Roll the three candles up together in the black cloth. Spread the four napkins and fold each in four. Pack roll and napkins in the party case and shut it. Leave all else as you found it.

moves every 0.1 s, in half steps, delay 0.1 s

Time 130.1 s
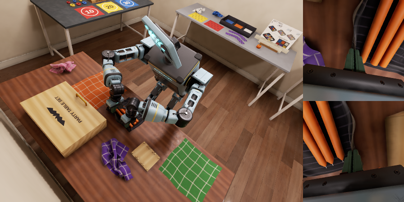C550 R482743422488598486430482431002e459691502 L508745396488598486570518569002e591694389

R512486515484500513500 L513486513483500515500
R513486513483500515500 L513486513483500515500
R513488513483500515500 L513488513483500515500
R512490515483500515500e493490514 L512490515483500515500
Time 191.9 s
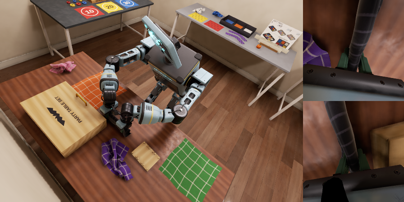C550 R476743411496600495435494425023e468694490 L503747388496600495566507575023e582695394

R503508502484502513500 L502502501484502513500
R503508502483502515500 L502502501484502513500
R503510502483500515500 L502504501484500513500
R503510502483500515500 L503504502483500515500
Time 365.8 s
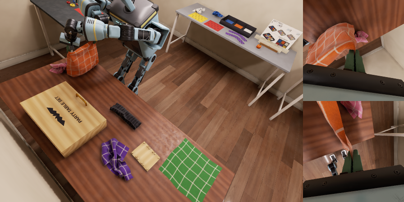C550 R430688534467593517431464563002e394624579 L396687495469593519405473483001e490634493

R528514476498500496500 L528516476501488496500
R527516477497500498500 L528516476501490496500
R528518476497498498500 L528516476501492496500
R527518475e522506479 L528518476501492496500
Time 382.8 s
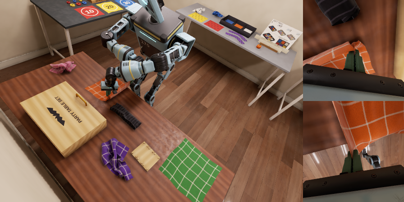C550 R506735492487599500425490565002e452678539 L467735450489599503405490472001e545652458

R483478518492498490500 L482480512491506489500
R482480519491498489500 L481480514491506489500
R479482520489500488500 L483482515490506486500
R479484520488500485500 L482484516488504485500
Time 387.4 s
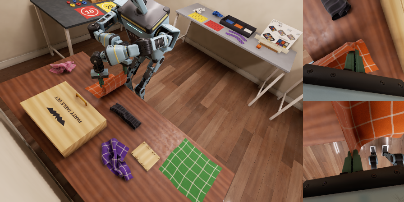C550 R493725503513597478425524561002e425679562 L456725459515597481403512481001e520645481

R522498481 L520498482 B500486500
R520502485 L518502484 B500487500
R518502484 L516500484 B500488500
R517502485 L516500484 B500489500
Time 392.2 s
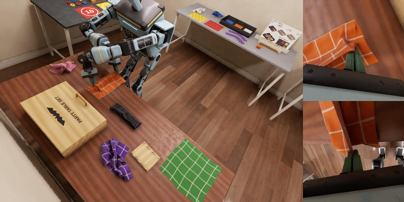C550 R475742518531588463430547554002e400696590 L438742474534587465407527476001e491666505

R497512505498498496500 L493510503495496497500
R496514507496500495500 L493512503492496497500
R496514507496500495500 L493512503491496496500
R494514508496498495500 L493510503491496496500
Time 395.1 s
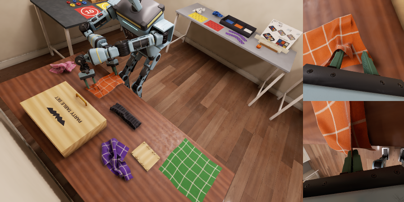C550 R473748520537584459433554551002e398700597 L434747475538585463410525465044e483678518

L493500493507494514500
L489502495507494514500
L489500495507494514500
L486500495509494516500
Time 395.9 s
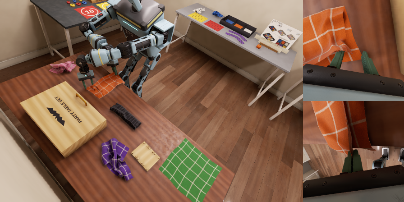C550 R473748520537584459433554551002e398700597 L428747472520595474408509461044e488675509

L481498497507502512500
L482494495505504511500
L481490499506504509500
L483488503504504508500
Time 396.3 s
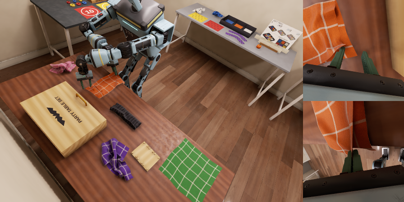C550 R473748520537584459433554551002e398700597 L424746471512597479407503462044e488675510

L486486507504506505500
L488486507505508503500
L487486508505508503500
L487484508505506503500
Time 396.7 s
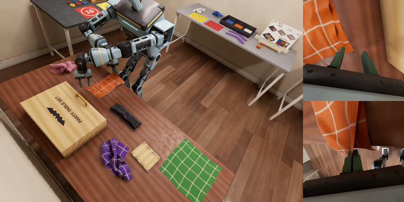C550 R473748520537584459433554551002e398700597 L421743473506598483406500467044e488673510

L489484509505506503500
L490484508504506505500
L491486506504506505500
L491488506503506502500
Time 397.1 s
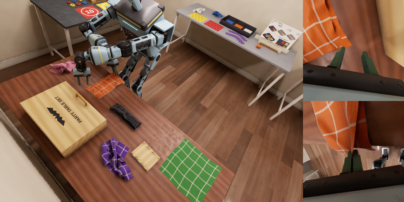C550 R473748520537584459433554551002e398700597 L418740474502599486404498472044e488671509

L492492504502504501500
L495496504502502501500
hold
L500500500
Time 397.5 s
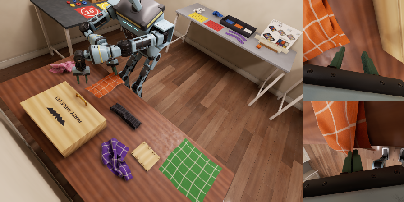C550 R473748520537584459433554551002e398700597 L417738475501599487403498474044e487671509

hold
hold
R499500502500500500524
R495500504
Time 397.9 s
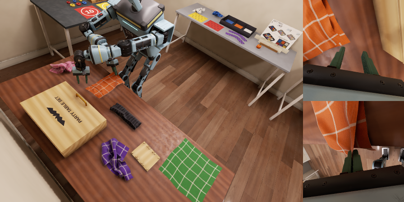C550 R473748520537584459433554551002e397700598 L417738475501599488403498474044e487671510

R491500506
R489498509
R487498513
R485498514502500501500
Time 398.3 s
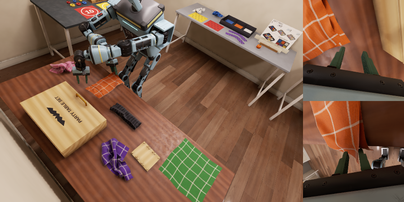C550 R471748521537584459433554551026e396700599 L417738475501599488403498474044e487671510

R483496515504500505500
R483494515505500506500
R482494516509500508500
R483494518508502510500
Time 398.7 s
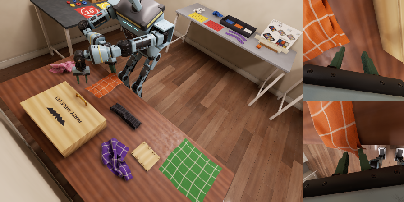C550 R467747525534585461431551552026e394698601 L417738475501599488403498474044e487671510

R484492516508500510500e492478494
R485490514507498512500e492474490
R487488515505496513500
R490488515503494514500
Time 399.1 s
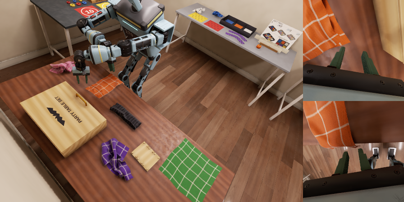C550 R464745529526590466427542554026e392693600 L417738475501599488403498474044e487671510

R491486513503492514500
R492484512502492516500
R492484512502492516500
R492484512502492516500
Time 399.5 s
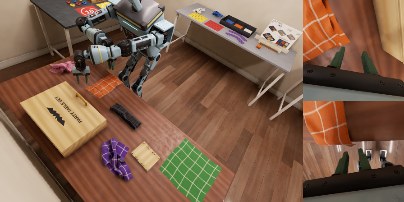C550 R462742531519593469421533551026e392690598 L417738475501599488403498474044e487671510

R493486510501492513500
R494488508501492513500
R497492508500494510500
R498494503
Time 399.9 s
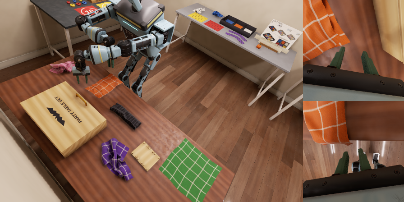C550 R460739534510595470414524546026e392685595 L417738475501599488403498474044e487671510

R499498502501498503500
hold
hold
hold
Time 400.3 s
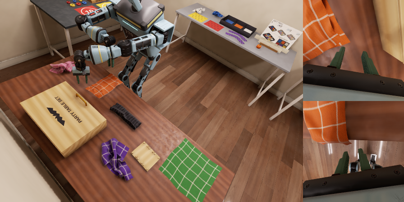C550 R460738534509595470413522545026e392685595 L417738475501599488403498474044e487671510

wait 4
B499502500
B494507500
B488514500
B483521500
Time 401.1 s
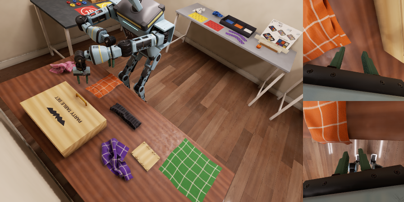C550 R462738534509595471413522545026e393685595 L419739475501599488403498474044e489671510

B478526501
B474530501
B473533500
B472534500
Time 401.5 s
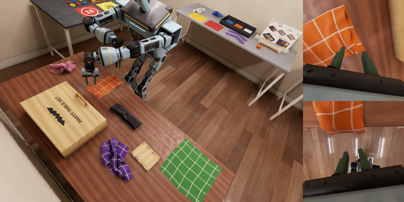C550 R478738534509595470413522544026e407685595 L435738475501599488404498474044e503671509

B473532500
B476529501
B480525500
R498500499 B484519500
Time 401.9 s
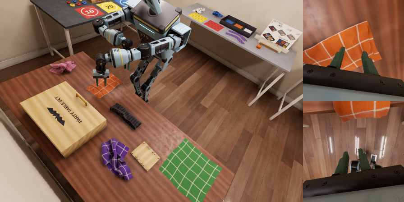C550 R498738534509595470413522544026e429685594 L454738475501599488404497474044e525671509

B489512500
B495505500
hold
hold
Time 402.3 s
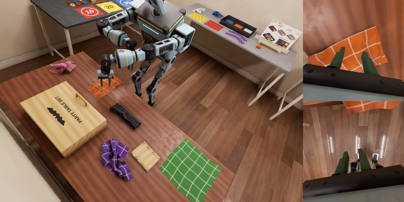C550 R502738534509595470413522544026e434685594 L459738475501599488404497474044e529671509

hold
hold
hold
hold
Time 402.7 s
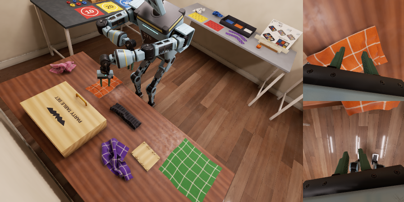C550 R502738534509595470413522544026e433685594 L458738475501599488404497474044e529671509

hold
R497500501499498502526 L503498502500504500508
R496500502498496506500 L509498504497508501500
R492498504496492509500 L515496506494514501500
R488498507495488514500 L522494510494522501500
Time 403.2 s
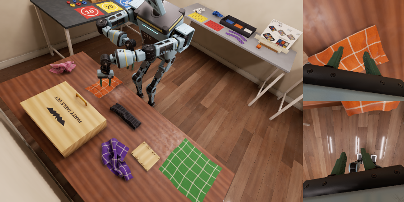C550 R501738534507595470412520542051e433684594 L460738475500599486402497478052e534669503

R484500509495486518500 L527492514492528502500
R484500509494484520500 L532494517491532503500
R483498510492482519500 L534492518491534503500
R482498509492482519500 L534492518492534502500
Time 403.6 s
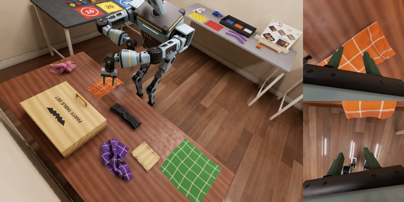C550 R498738536498594465406510531052e432681595 L466736478494598480400494500052e545665492

R482498509493484522500 L534492518492534502500e543476469
R482498509493484522500 L534492518492534502500e543476471
R484498509494482520500 L534490518492532502500e541478475
R484498509494482520500 L533492520492532502500
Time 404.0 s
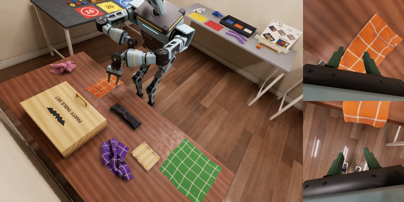C550 R494737537490591460402498520052e431679595 L472735482488596476403493523052e553661487

R484496509493484522500 L531490519491534503500
R483496510493484522500 L533492520491534503500
R483496508494482520500e496480502 L533492520492532502500
R483498508494482520500e493480503 L531492519490532500500
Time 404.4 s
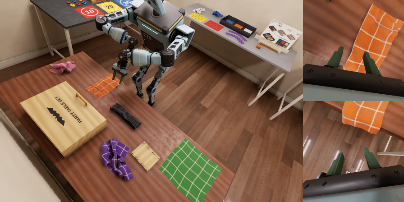C550 R491737539481586453402483508052e431677595 L479733486479594473412494546052e562658482

R483498510492484519500 L531492519489534502500
R483498510492484519500 L532494517491534503500
R484496506494484520500 L529492517489532502500e533482491
R487498505495484521500 L526496518488530499500
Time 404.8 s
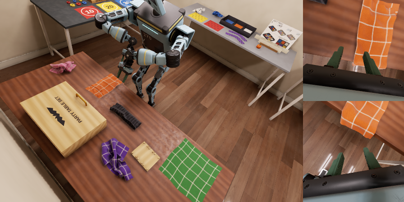C550 R487736542475579445406467496052e429673596 L487731490470591472428497570052e572654478

R488502504494486520500 L520500516484528499500
R488504499495488518500 L517506514479526498500
R489504495498490518500 L512510515476524496500
R489506495499490516500 L507510514475522495500
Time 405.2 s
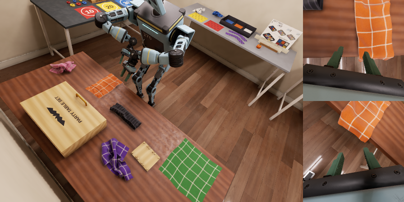C550 R484736542470574439411455489052e430672595 L491731493465588468443506582052e574653478

R491508496499490516500 L505512513475522495500
R492506494498490518500 L507512514473522496500
R490506493498490518500e511494483 L507512514473522496500
R490506493498492518500e508492484 L507512514475522495500e472498510
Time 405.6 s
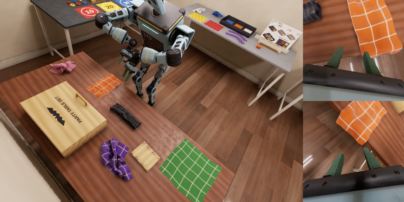C550 R482738541465568435420442483052e431672592 L492733497461581457459527587052e568653480

R490506493499492516500 L505512513473522494500e471496511
R491506496499490516500 L505512513473522496500e469498513
R491508496496490517500 L506512516473522496500e474504509
R492506494496490517500 L504510515473522496500
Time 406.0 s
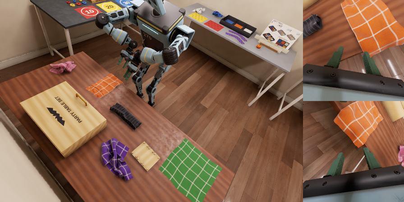C550 R480739539462563432428434479052e433671590 L493736500456574449473543586052e564653482

R491506492499492516500 L504510515473522496500e481520507
R492506494499492516500e504512498 L506512516475522495500e488534504
R492506494498490518500e497524508 L504510515475522495500e492538502
R492508494498490518500e495530514 L504510515473522496500e493540503
